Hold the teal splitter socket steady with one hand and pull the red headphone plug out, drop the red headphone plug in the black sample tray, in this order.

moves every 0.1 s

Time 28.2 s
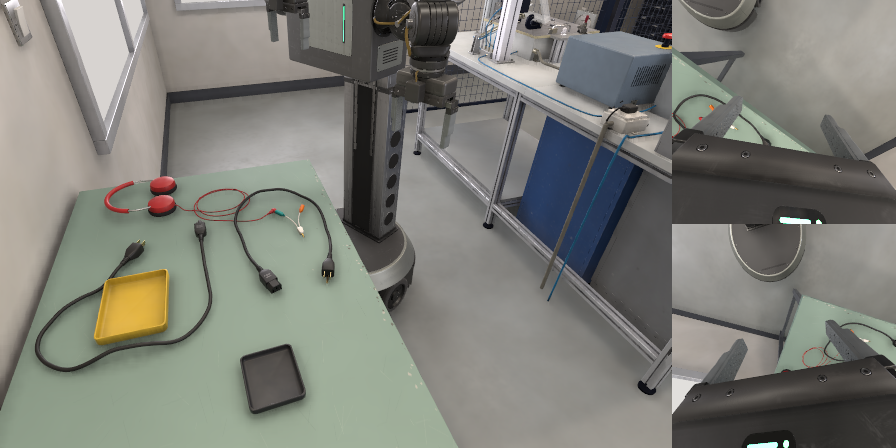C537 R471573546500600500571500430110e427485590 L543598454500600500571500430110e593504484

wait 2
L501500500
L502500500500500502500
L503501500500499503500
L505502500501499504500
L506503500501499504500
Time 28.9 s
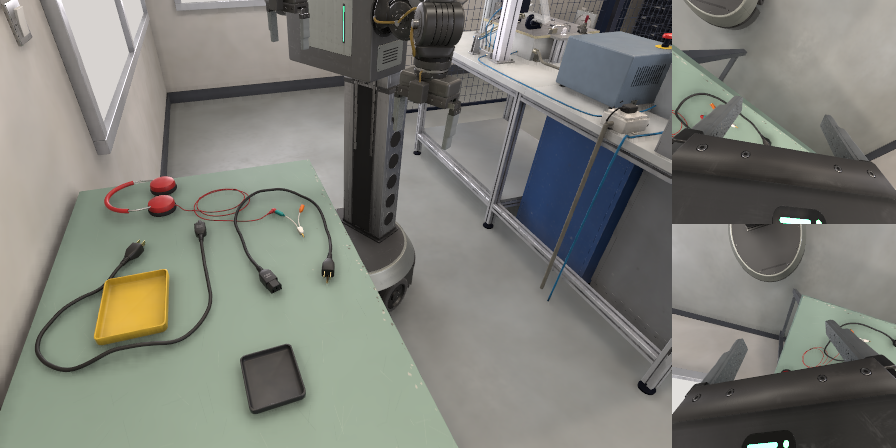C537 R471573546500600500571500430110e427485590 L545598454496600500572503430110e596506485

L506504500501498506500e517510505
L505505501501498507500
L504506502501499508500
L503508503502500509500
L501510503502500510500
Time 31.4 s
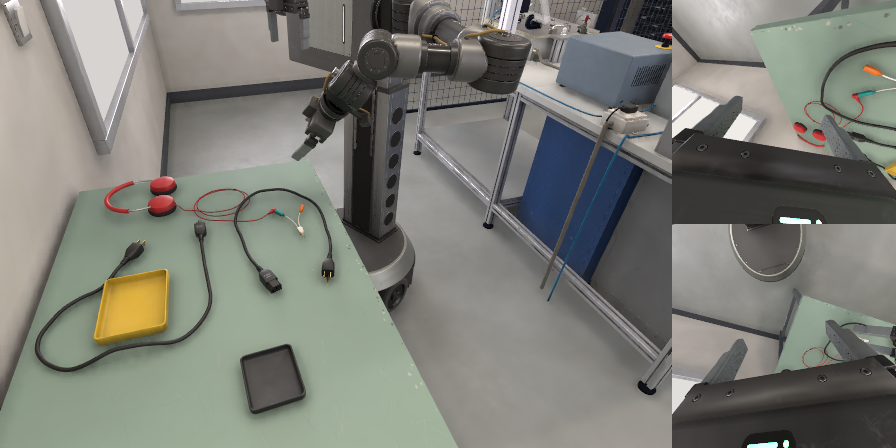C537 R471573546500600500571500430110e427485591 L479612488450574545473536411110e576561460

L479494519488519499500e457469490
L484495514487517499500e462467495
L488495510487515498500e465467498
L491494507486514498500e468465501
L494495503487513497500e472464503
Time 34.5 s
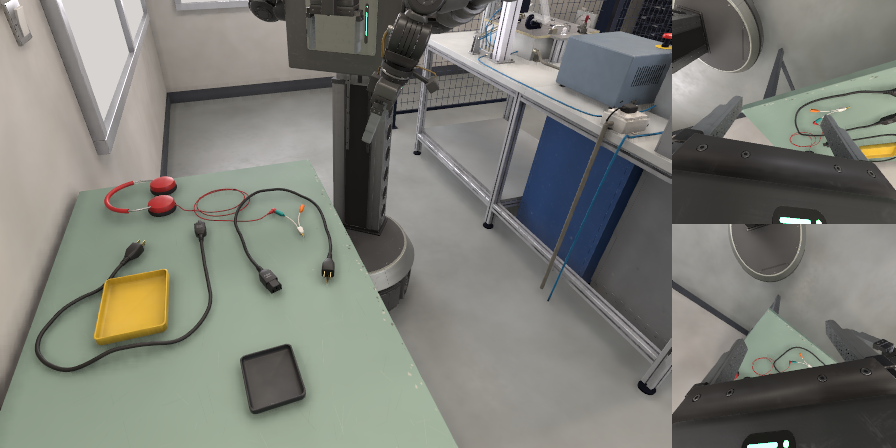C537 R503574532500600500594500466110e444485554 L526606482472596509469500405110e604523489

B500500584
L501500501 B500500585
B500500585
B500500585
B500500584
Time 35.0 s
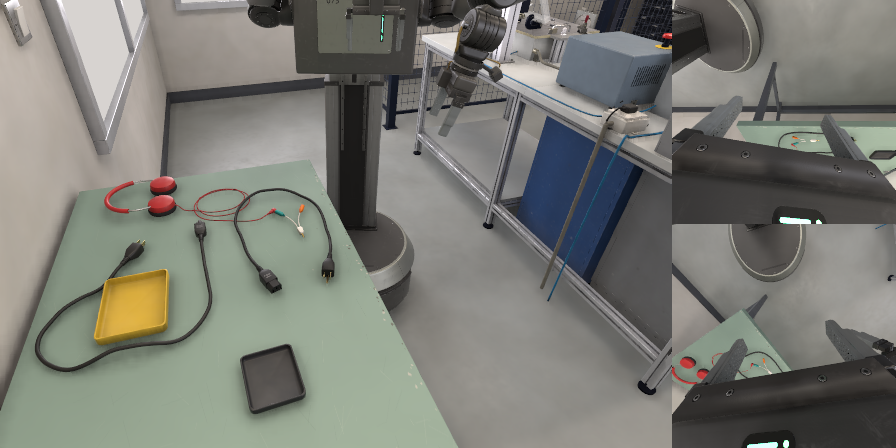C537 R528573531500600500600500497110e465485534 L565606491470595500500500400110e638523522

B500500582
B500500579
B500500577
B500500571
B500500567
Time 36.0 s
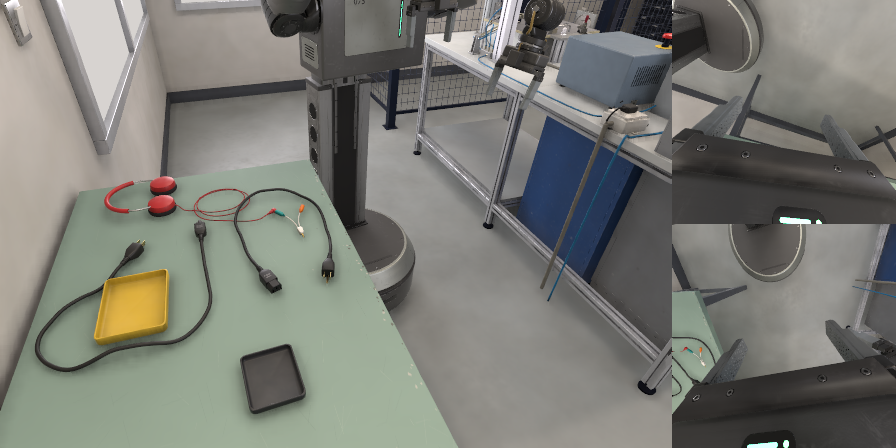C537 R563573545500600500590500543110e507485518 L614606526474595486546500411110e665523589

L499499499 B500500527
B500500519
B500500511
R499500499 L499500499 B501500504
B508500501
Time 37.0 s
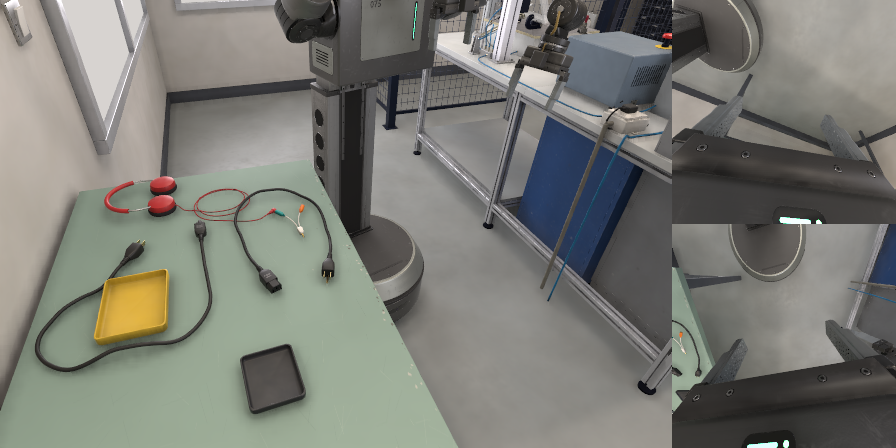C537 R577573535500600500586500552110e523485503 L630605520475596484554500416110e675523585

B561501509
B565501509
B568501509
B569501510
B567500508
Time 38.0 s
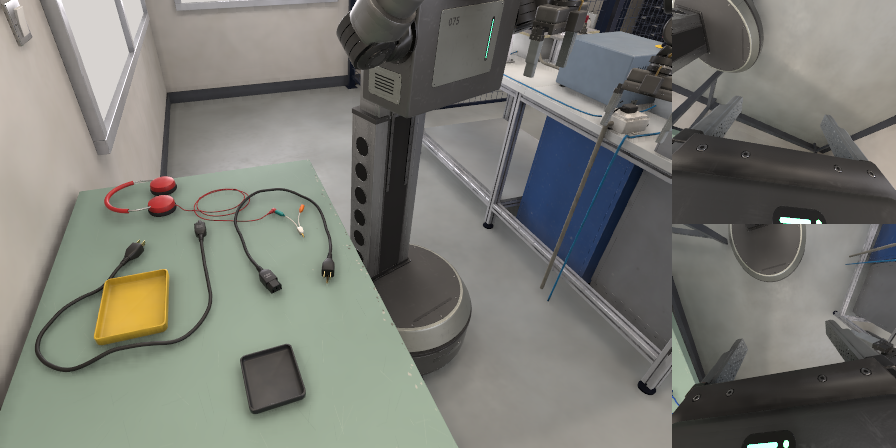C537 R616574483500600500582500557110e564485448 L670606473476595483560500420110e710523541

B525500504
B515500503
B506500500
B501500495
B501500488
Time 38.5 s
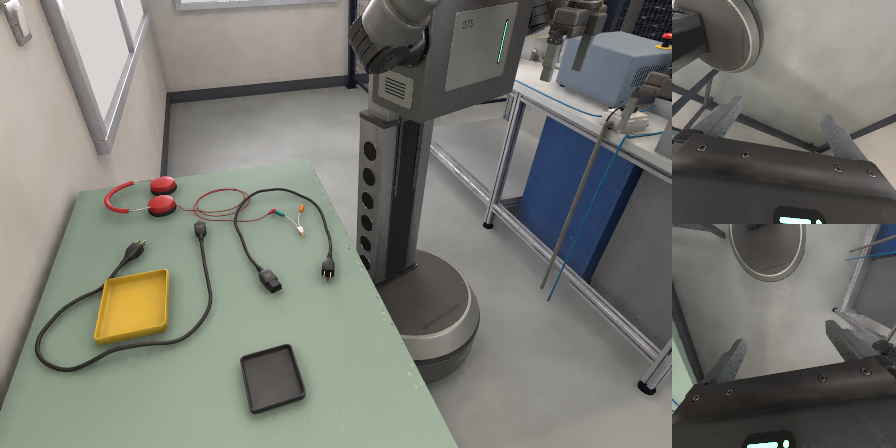C537 R620573478500600500582500557110e568485442 L674606467476595482560500420110e715523535

B502500479
B504500471
L499501498 B505500463
R499500499 B506500457
L499499500500501500500 B507500449
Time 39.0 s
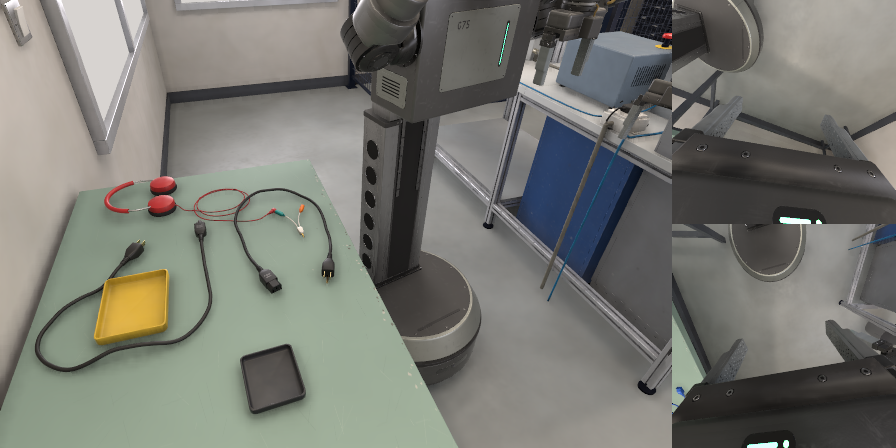C537 R615573470500600500588500548110e559485441 L667606453474595485550500414110e715523516

L499499500 B508500444
L499500499 B509500437
B509499433
B510499427
B511499424
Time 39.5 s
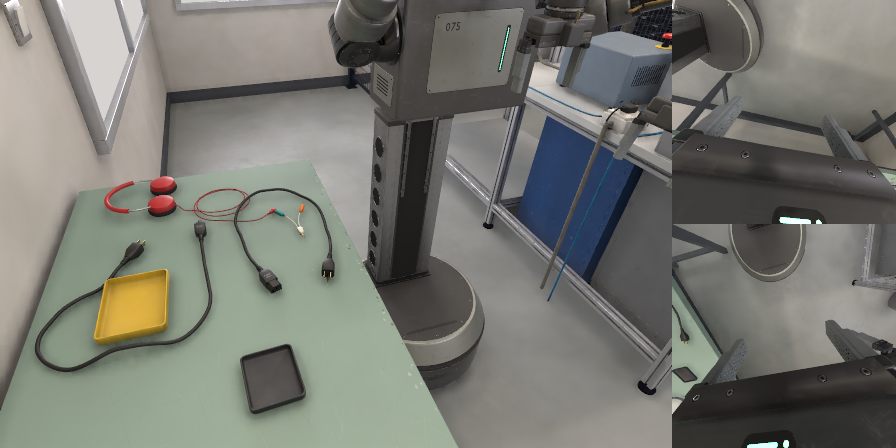C537 R600573456500600500597500526110e539485441 L647606427471595492528500404110e708523477

B511499422
R499500500 B512499418
B512499416
B512499414
B512499415
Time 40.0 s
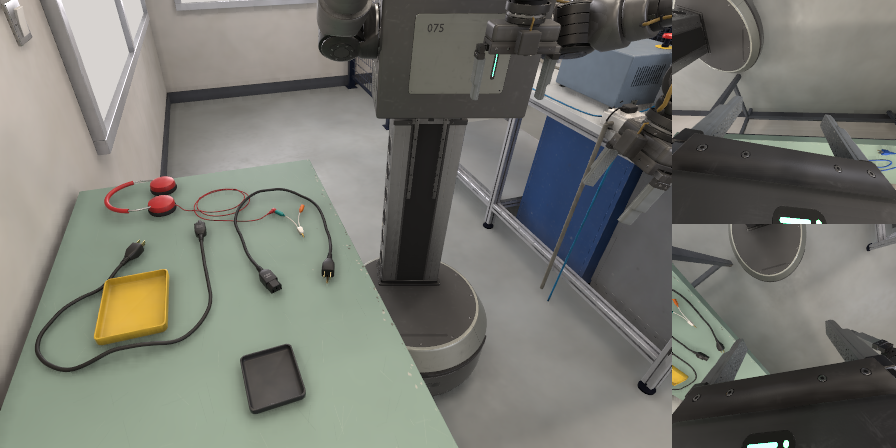C537 R577574443500600500600500495110e515485447 L614606402470595501497500400110e687523431

B512499416
B512499417
B511499418
B511499420
B511499424
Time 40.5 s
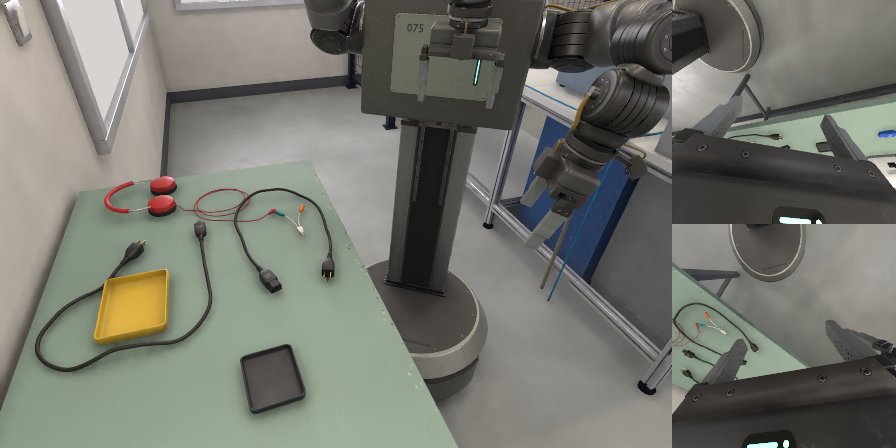C537 R552574439500600500594500465110e493485461 L574606388472596510467500405110e653523394

B511499427
B509499434
B509499437
B508499444
B507499450
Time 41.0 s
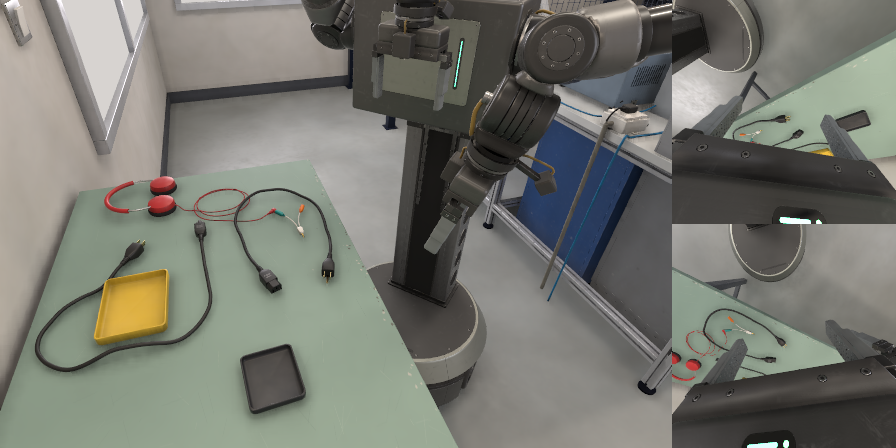C537 R531573440500600500582500443110e480485477 L540606386475596516445500416110e618523372

B506499456
B505499464
R501500500 B504499472
L502499500 B503500478
B502500486
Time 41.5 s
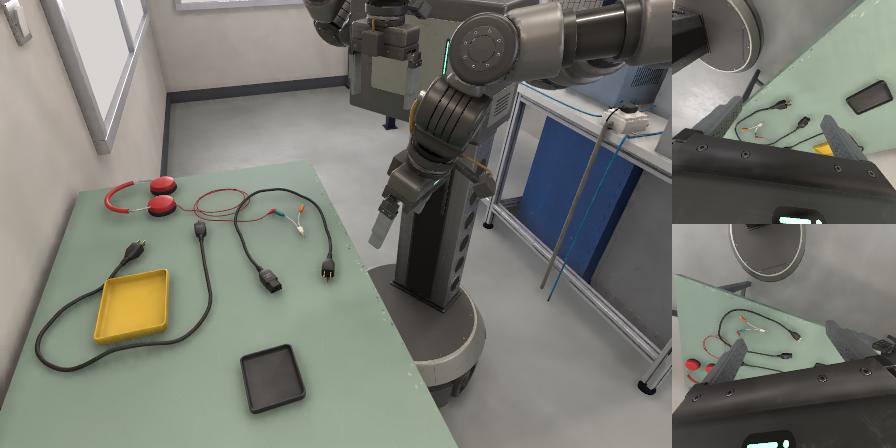C537 R521574443500600500575500433110e475485486 L523606389478596519435500424110e598523365

R501500500
L501500500
hold
hold
hold
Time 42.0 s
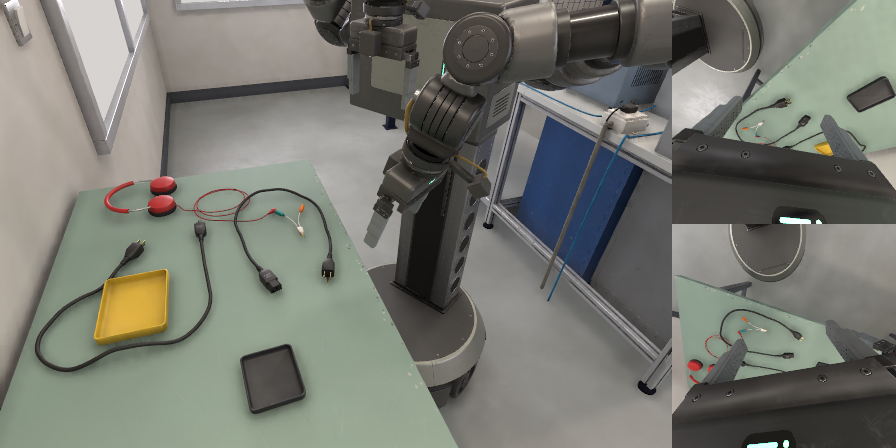C537 R520574444500600500574500433110e474485486 L522606389478595520434500425110e597523364

hold
R496503502499505498460 L497501504500500500460
R491507504499511496460 L494502508500500500460
R482514508498520493460 L488504515500500500460
R475519510497528491460 L482506521
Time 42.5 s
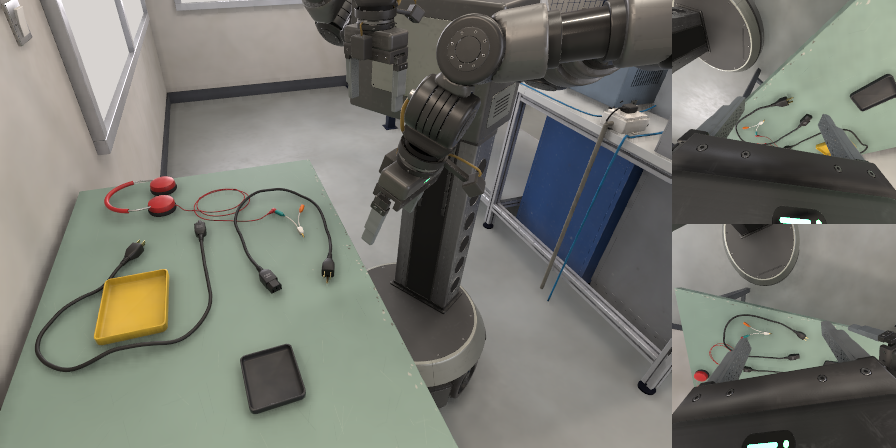C537 R517576445505600498564496423092e467488487 L520606392478595520434500424096e594523364

R471522512496533489460 L477508528500500500460
R470522512495535488460 L474509532500500500460
R470523513496536487463e446528527 L474510534500500500463e460501508
R470522512498535486500e450530530 L474510534e460500510
R470522512500534485500e451534532 L475510533
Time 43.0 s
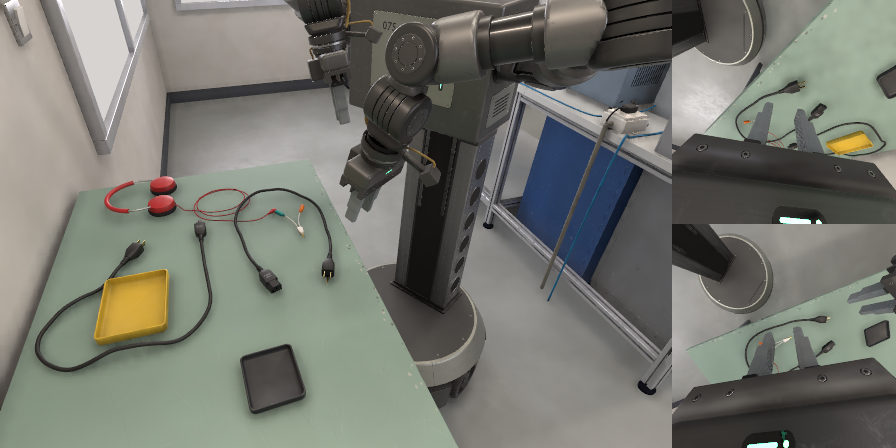C537 R502587451520597484508482402026e440502498 L508611407478596519434500425030e576524367

R470522512502534483500e452538536 L474509533
R470523513503533482500e456540541 L474510533500499500500
R470523512503532483500 L474510533
R470522512503532482500 L475509533
R470522512505532481500 L475509533
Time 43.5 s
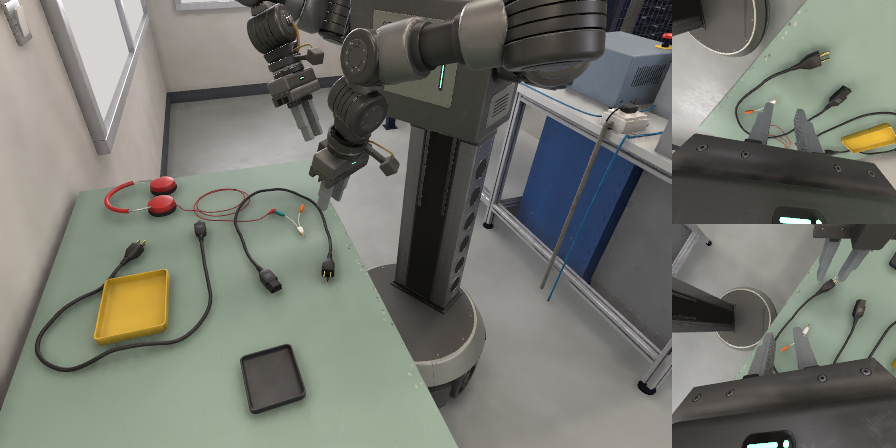C537 R487599457536589472449494414026e419522518 L495616423478596519435500424030e556526375

R470521513506531479500 L475509533
R470522513508530478500 L474510534
R469522512508529478500e488538555 L474510533e466507524
R470522512509528478500 L474510533e467506526
R470521512510527477500 L475509532e469506527
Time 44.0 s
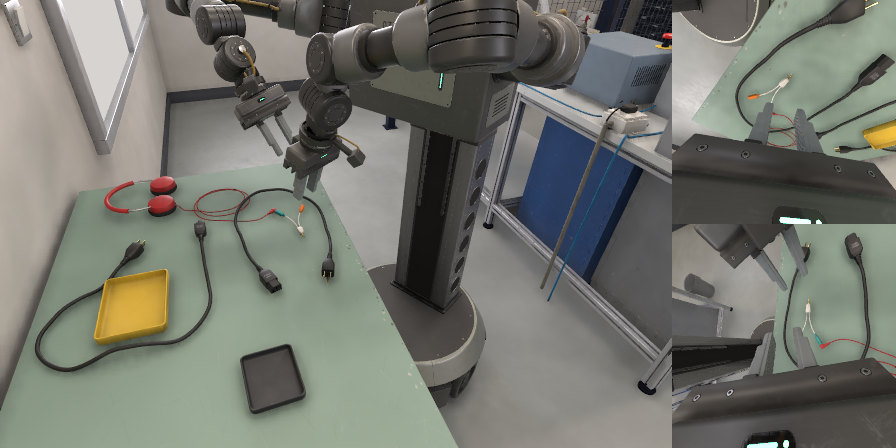C537 R472610463550577460417529451026e410542545 L482621439478596519435500424030e538530386

R470521512511526476500 L475510533
R469521512512525475500 L475510532
R470522512512524474500 L477513530
R473523511513523473500 L481517525
R479525507513522474500 L486522519500499501500
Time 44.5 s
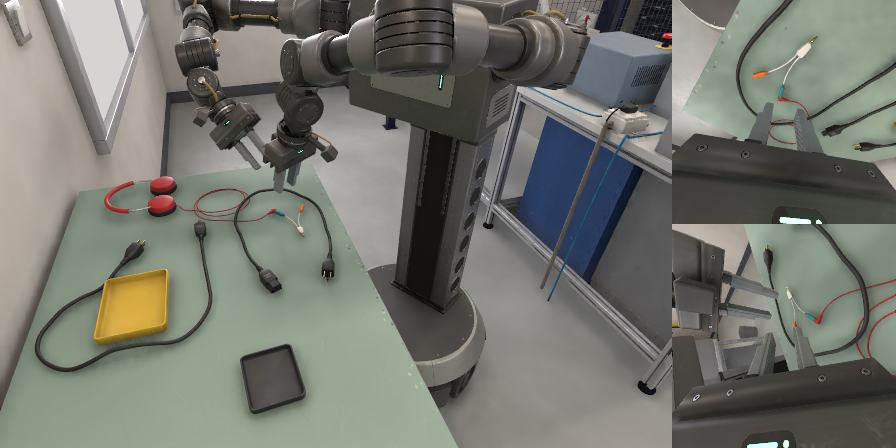C537 R457621469562561451428570497026e412556564 L470627455478596519435500424030e524536400

R491529500514521474500 L491526511
R502533493513519475500 L496527505e492519506
R508529491511514480500 L499521501e495513504
R508521493507509487500 L500514500
R505510496503505494500 L500507500
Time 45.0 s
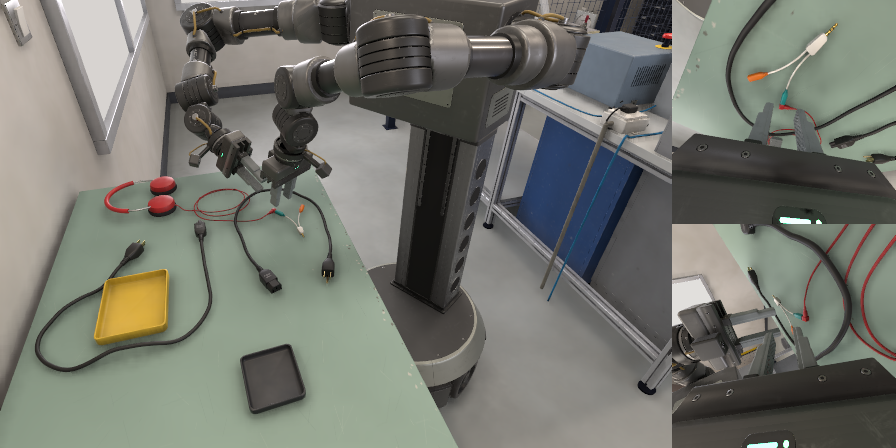C537 R457634467568548444462588529026e412567563 L468638458477596519436500424030e520544403

R503504499501502498500
hold
hold
hold
L499506501
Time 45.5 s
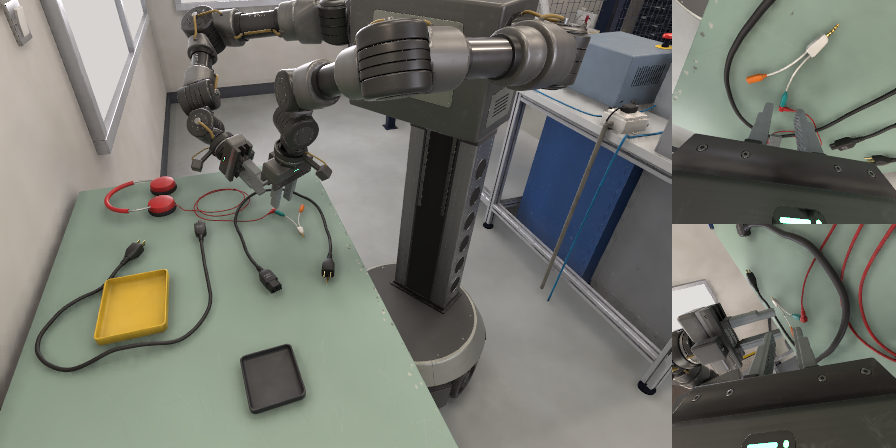C537 R458635467568547443464588530026e412568563 L468639458477596519436500423030e520545403

L497514504
L495521506500501500500
L494522506
L496517505
L498509502500500500500
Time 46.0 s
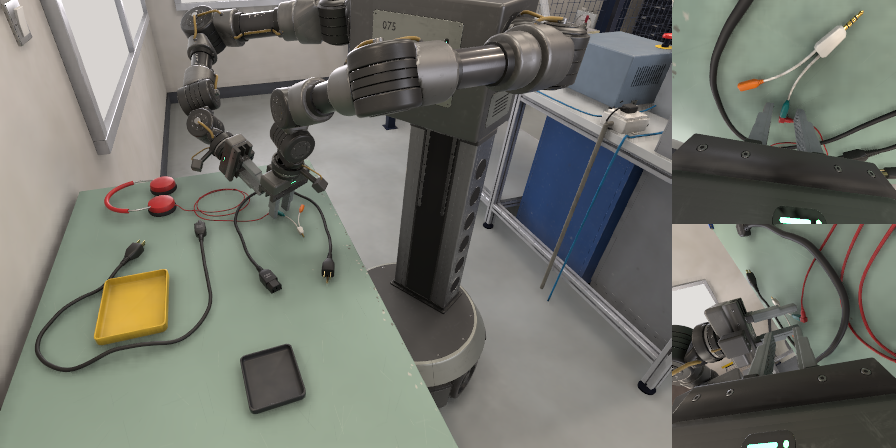C537 R457635467568547443464588530026e412568563 L466648460478596519435500424030e518552406

hold
hold
hold
L500500500500500500470
hold
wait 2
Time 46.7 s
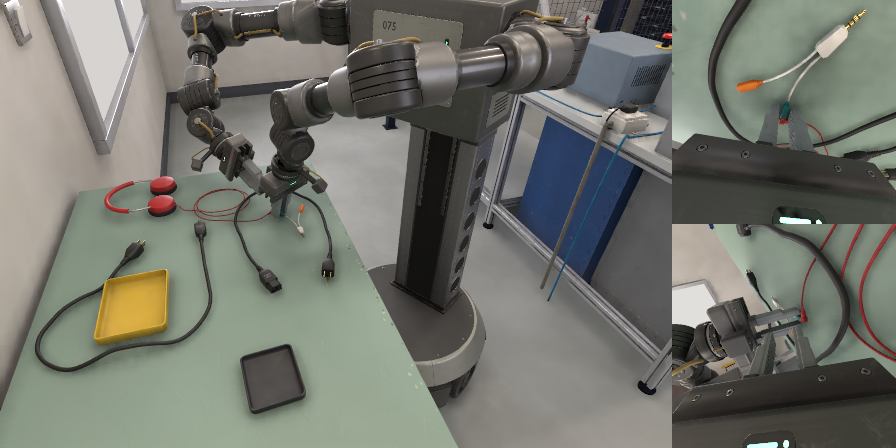C537 R458635467568547443464588530026e412568563 L465649460478596519435500424015e518553406

hold
hold
L501498500502500503500
L501494500506500507500
L501491499510500511500
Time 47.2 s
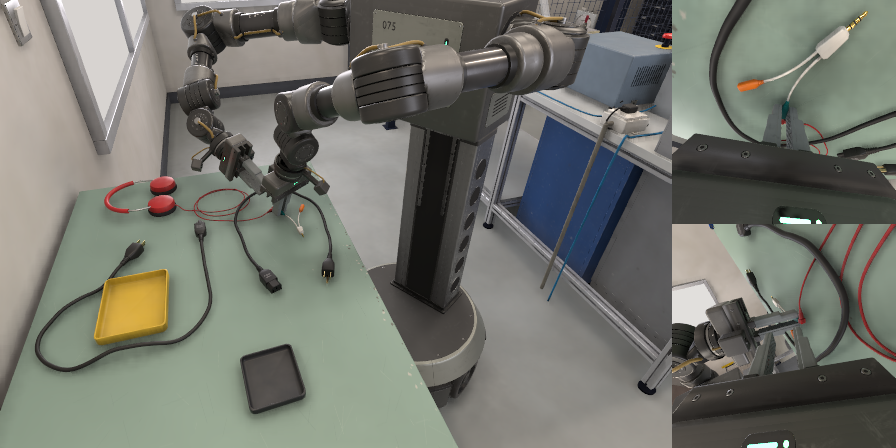C537 R457635467568547443464588530026e412568563 L466647460472593524435500424009e519554403

L501490499512500514500e524512464
L501491499513500515500e528516464
L501491500513500515500
R500500500 L501491499513500514500
L501492499512500513500
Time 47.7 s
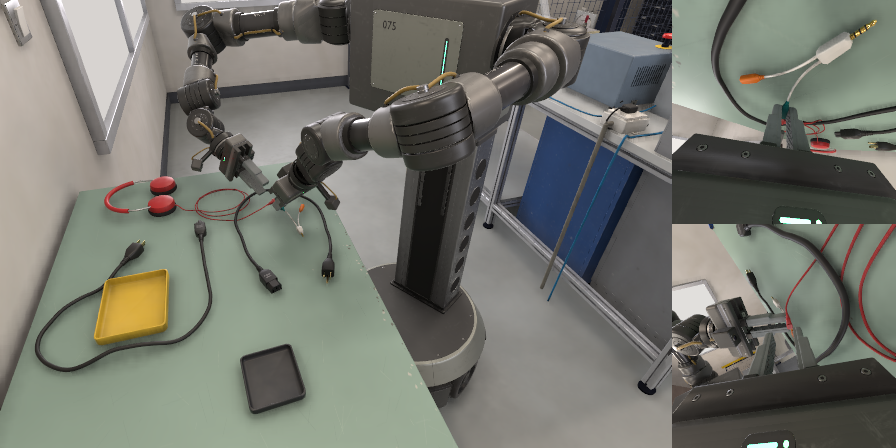C537 R458635467567547443464588530026e412568562 L466643460451577542435500424009e533562386

L501494499509500510500
L501497500504500506500
hold
hold
L500500500
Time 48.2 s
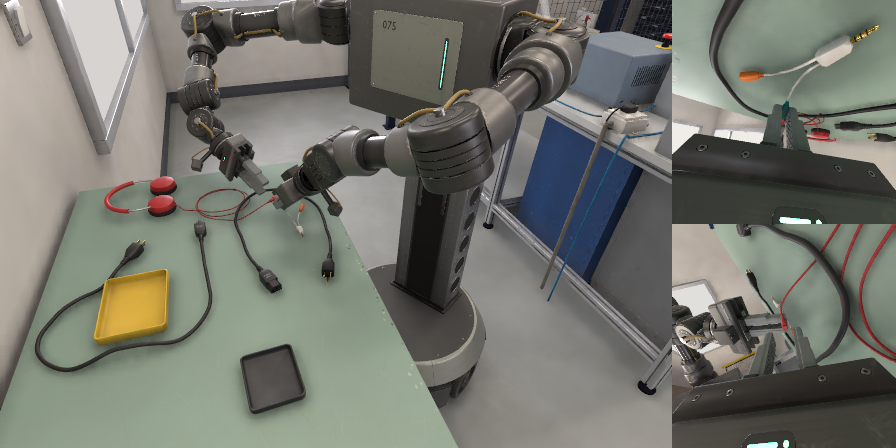C537 R457635467568547443464588530026e412568562 L466642460446571546435500424009e539568381

hold
R501500499
R504503497
R509506494
R513509490500501500500
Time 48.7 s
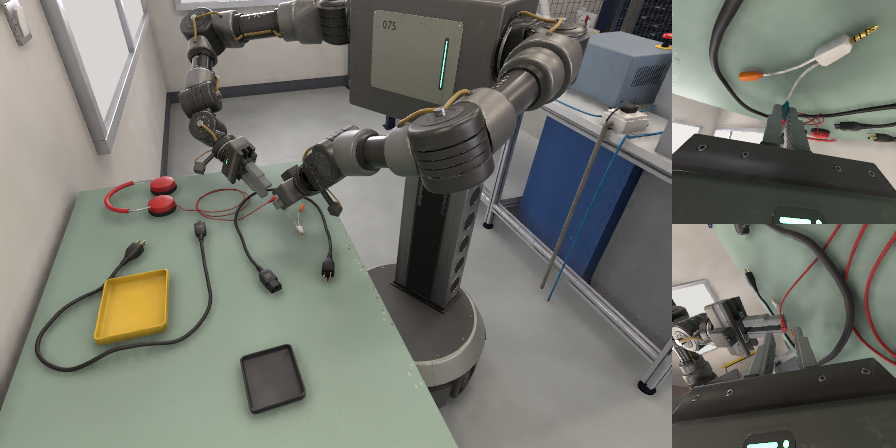C537 R460637465568547443464588530026e412569561 L466642460446571546435500424009e539568381

R515510488
R513509491
R508505495
hold
hold
hold
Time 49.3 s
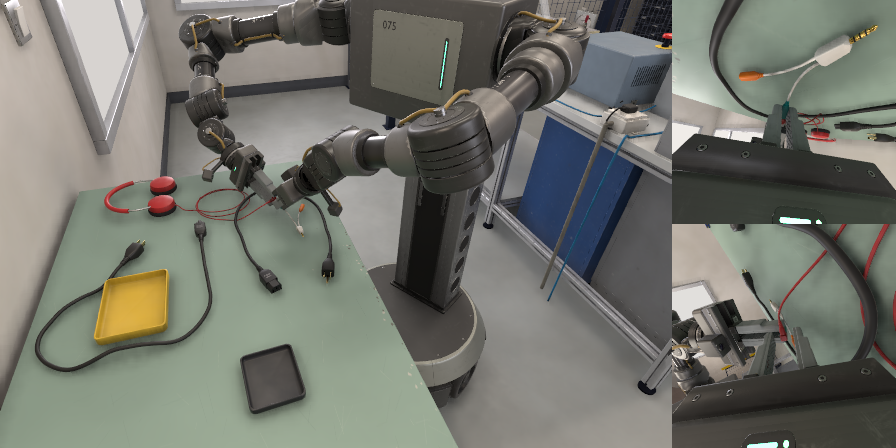C537 R464640462567547443464588530026e412573557 L466642460446571546435500424009e539568381

R500500500500500500474
hold
hold
hold
hold
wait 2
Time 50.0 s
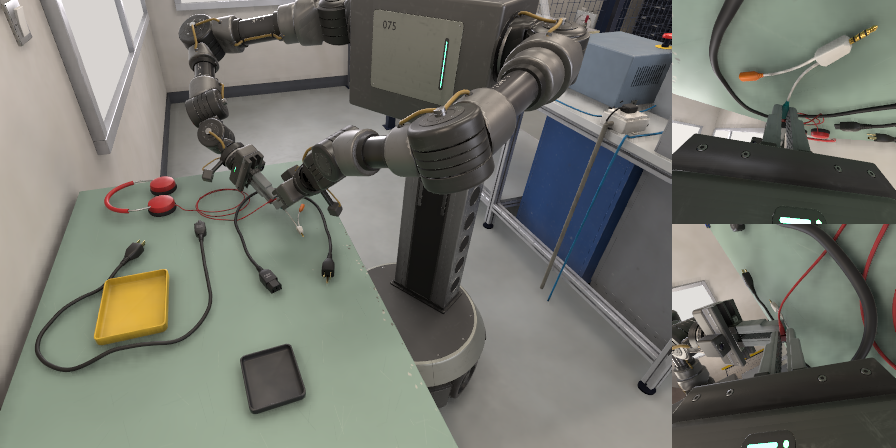C537 R464640462567547443464588530008e412573557 L466642460446571546435500424009e539568382

hold
R499499501
R497498502e499494501
R494496505
R490493508
R487491511
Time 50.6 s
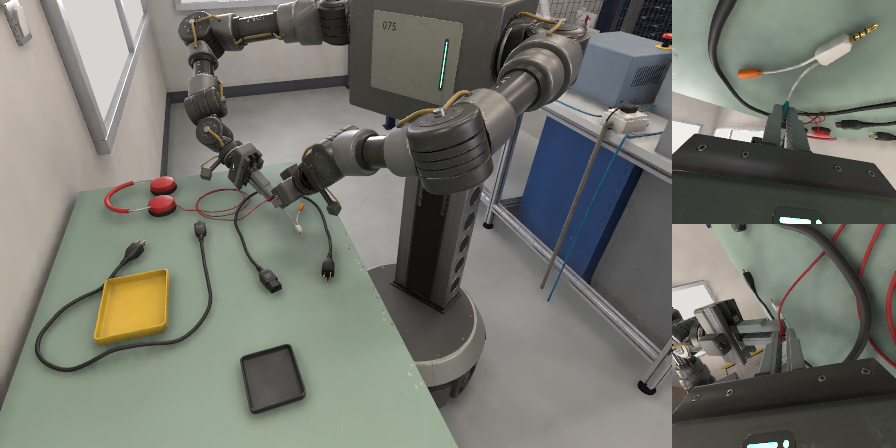C537 R463639463567547443464588530008e412571558 L465641460446570546435500424009e538568382

R485490512
R490492509
R495497504
hold
R500500500
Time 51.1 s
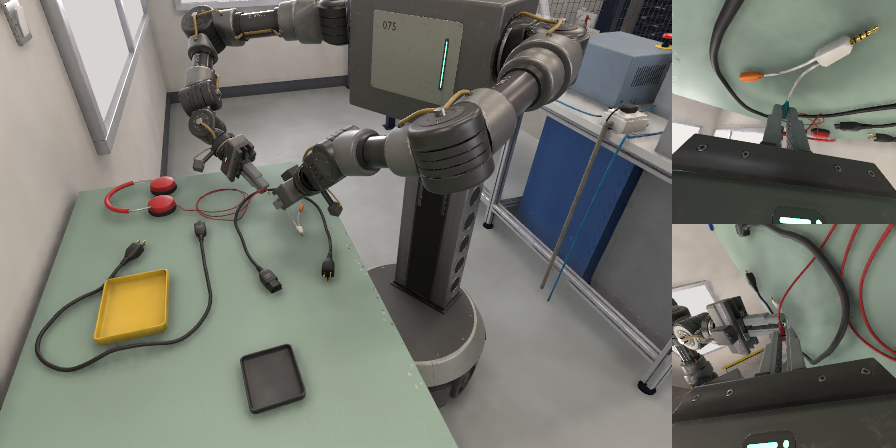C537 R458636467567547443464588530008e412568562 L466642460446571546435500424009e539568381

hold
hold
hold
hold
R499500498500501500500 L500503501497500495500
R497499496 L500506501492500490500
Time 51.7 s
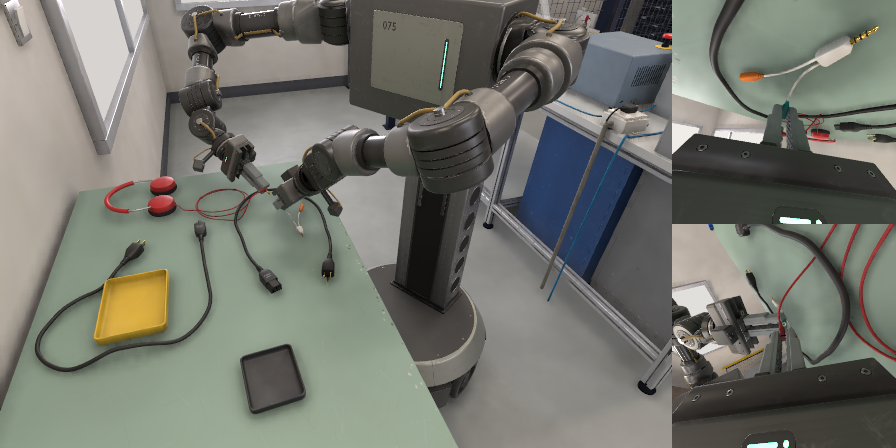C537 R458636466567547442464588531008e412568562 L466642460448572545435500424009e538567382

R494498492501502500500 L499507501488500486500
R492498490501504500500 L499508501487500485500e467469533
R491497488502504500500e500502498 L499508501486500484500e467471539
R490497487502504500500e498498494 L499508500486500484500e468477540
R490497486501504500500e498497492 L500508500488500486500e474485538
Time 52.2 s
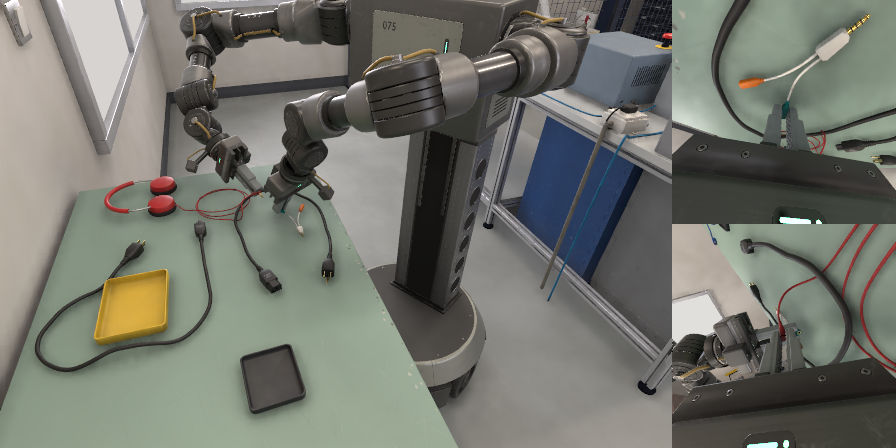C537 R454635462564548440466588534008e412568560 L466646460468591528435500424009e523554398

R490498486501505500500 L500509500490500489520
R490497487501505500500 L500506500494500494500
R490497487502505500500
R490497486502504501500 L501500499
R491497486502504501500 L501499499
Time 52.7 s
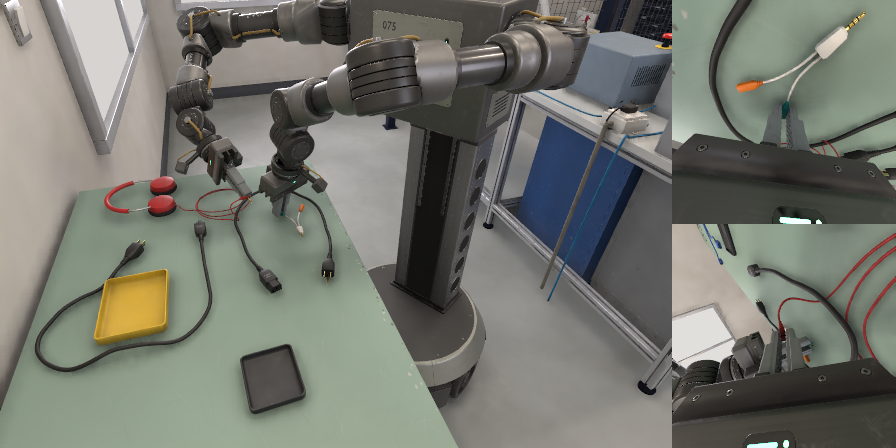C537 R449634455559550436469587539008e411568556 L466648460478596519435500424009e517552407

R490497486501504500500 L502492498
R491497485501505500500 L505483496
R495498478502507500500 L515477489
R502498469503509500500 L525477481
R509499457504511500500 L535482472e525481468
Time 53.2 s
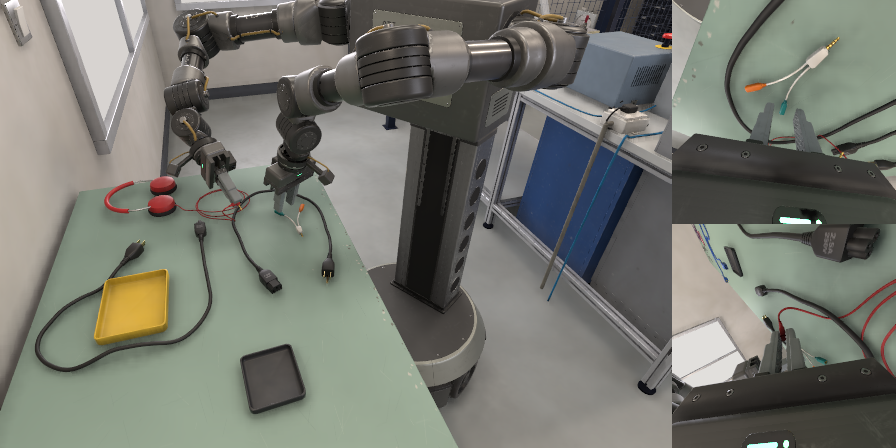C537 R446633445552552433473585545008e410568550 L471641456477596519435500424029e522546401

R514500448504513501500e498503457 L541488467e530484464
R517501444505515501500 L544492465
R517500444505515501500 L544492466
R518500444505515500500 L545492466
R517500444504515500500 L545491465e543489467
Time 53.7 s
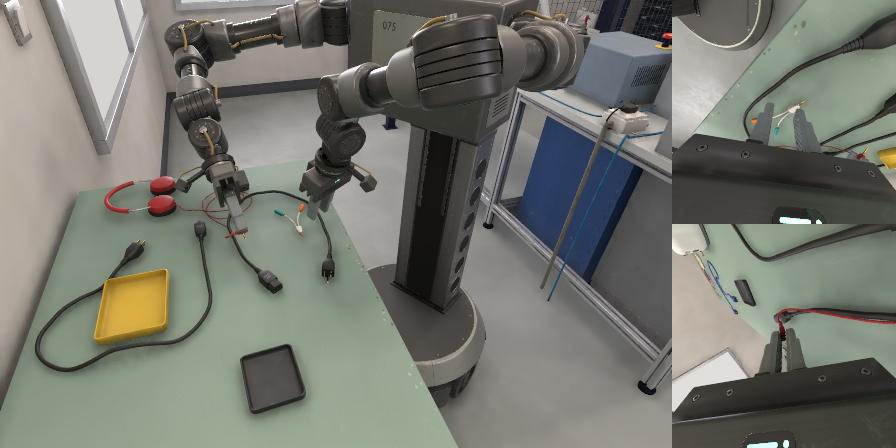C537 R453633418536558427485581557008e411571526 L492636440477595519435500424029e539540382

R518501444505515500500 L545492465e545489470
R517500444505516501500 L545492465e550490470
R517500444505515501500 L545493466e553495471
R517500445505515501500 L545494465e556495474
R517500445505515501500 L545495465e559496478
